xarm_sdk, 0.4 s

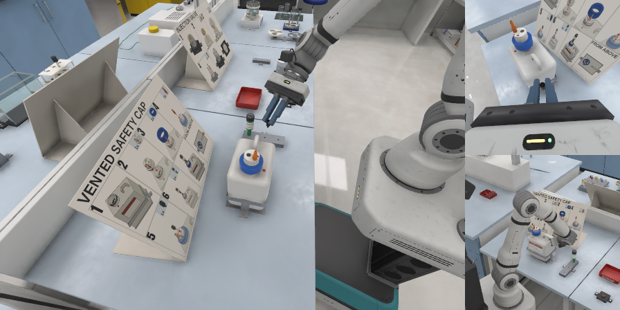R 471 101 186, 17 73 -66, 97 -24 -1, 10. Base. Camera 344 571 582, 30 -58 -76, -89 -46 0
arm.set_servo_cartesian([470.7, 101.3, 186.0, -178.9, -48.9, 75.4])
arm.set_gripper_position(81)
base.move(0.0, 0.0, 0.0)

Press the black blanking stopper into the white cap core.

arm.set_servo_cartesian([456.4, 167.8, 242.2, -179.3, -49.4, 87.4])
arm.set_gripper_position(0)
base.move(0.2, 0.0, 0.0)
